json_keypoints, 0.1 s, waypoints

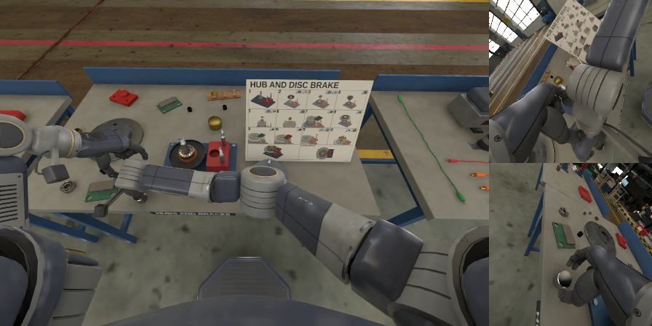R 368 368 45, 0 0 -100, 51 86 0, 51, tips 15 14 124, 24 79 125, 6 80 126, -10 40 66, -21 39 60. L 379 312 209, 1 0 -100, -71 71 -1, 44, tips 16 -7 125, 15 -88 126, 6 -44 74, -10 -40 66, -21 -39 60. Base. Head 0 57. Camera 102 3 654, 54 0 -84, 0 -100 0
{"right": {"points": [368.4, 367.7, 164.5, 350.0, 337.6, 44.4, 386.4, 398.7, 44.6], "thumb": [15.3, 13.6, 124.4], "index": [23.6, 79.5, 125.4], "middle": [6.4, 80.0, 125.6], "ring": [-9.8, 40.2, 65.8], "little": [-21.4, 39.3, 59.8]}, "left": {"points": [378.5, 312.0, 328.6, 356.5, 334.4, 208.4, 401.7, 289.2, 208.8], "thumb": [16.0, -6.9, 124.9], "index": [15.1, -87.8, 125.6], "middle": [6.3, -43.8, 74.1], "ring": [-9.8, -40.0, 65.9], "little": [-21.4, -39.5, 59.6]}, "base": [0.0, 0.0, 0.000], "head": [0.002, 0.999]}

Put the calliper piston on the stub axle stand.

{"right": {"points": [369.8, 367.2, 149.6, 351.2, 336.5, 29.7, 387.6, 397.6, 29.5], "thumb": [15.0, 13.6, 124.2], "index": [23.7, 79.6, 125.3], "middle": [6.4, 80.3, 125.2], "ring": [-9.8, 40.3, 65.7], "little": [-21.1, 38.6, 59.3]}, "left": {"points": [378.5, 312.2, 328.6, 356.7, 334.5, 208.4, 401.7, 289.7, 208.7], "thumb": [16.0, -6.9, 123.9], "index": [15.0, -87.6, 125.6], "middle": [6.3, -43.8, 74.2], "ring": [-9.9, -40.1, 65.4], "little": [-20.8, -39.6, 59.0]}, "base": [-0.2, -0.4, 0.001], "head": [-0.006, 0.992]}
